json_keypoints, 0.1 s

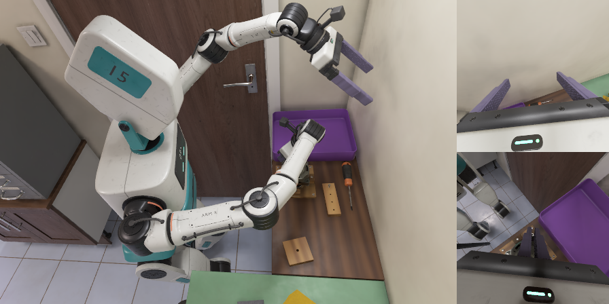R 481 109 102, -27 39 -88, 82 57 0, 8. L 688 23 467, 71 -29 -65, -38 -92 0, 128. Base. Camera 347 -581 970, -6 66 -75, 99 -8 -15
{"right": {"points": [512.9, 62.2, 207.1, 469.3, 101.6, 101.6, 492.1, 117.3, 101.6]}, "left": {"points": [603.1, 57.9, 544.7, 659.5, -45.4, 467.2, 715.9, 91.4, 467.1]}, "base": [0.0, 0.0, 0.000]}

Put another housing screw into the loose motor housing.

{"right": {"points": [512.9, 62.1, 204.1, 472.5, 103.8, 98.6, 489.0, 115.1, 98.6]}, "left": {"points": [603.1, 58.1, 544.6, 659.6, -45.3, 467.1, 716.0, 91.5, 467.0]}, "base": [-0.2, 0.0, 0.000]}
